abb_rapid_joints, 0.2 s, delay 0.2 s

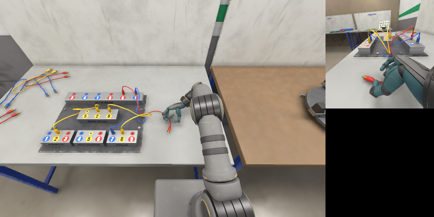R joints -9 60 -19 71 60 98 -82, 447 119 29, -72 20 -67, 27 96 0, 19, tips 13 17 91, 14 61 91, 6 36 62. Torso joints 523. Base. Head 0 50. Camera 17 159 651, 64 0 -77, 0 -100 0
MoveAbsJ [-9.3,59.7,-19.0,71.0,59.5,97.7,-82.1], vmax, fine, tool0;
g_MoveTo 18.7;
Set_thumb [13.4,17.4,90.5];
Set_index [13.9,61.0,91.3];
Set_middle [5.6,36.3,62.4];
Set_torso [523.2];
Set_base [0.0,0.0,0.0];
Set_head [0.0,50.0];

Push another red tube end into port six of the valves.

MoveAbsJ [-11.7,57.6,-19.3,81.5,61.7,91.2,-87.5], vmax, fine, tool0;
g_MoveTo 19.0;
Set_thumb [13.3,17.9,89.9];
Set_index [13.2,61.3,91.2];
Set_middle [5.6,36.3,62.5];
Set_base [0.0,0.1,0.0];
